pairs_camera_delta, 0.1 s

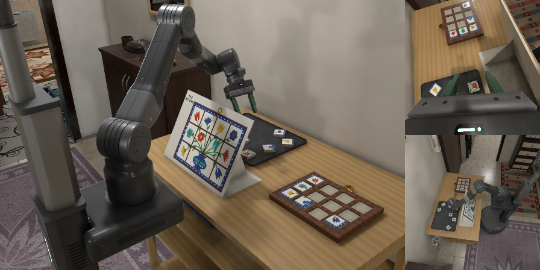R 175 -90 1580, 31 95 -9, -91 27 -32, 60. Base. Camera 854, -6 -89 -45

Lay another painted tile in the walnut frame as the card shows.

position x=-23 y=-21 z=+54 rotation rx=-0.9 ry=-11.6 rz=-7.0
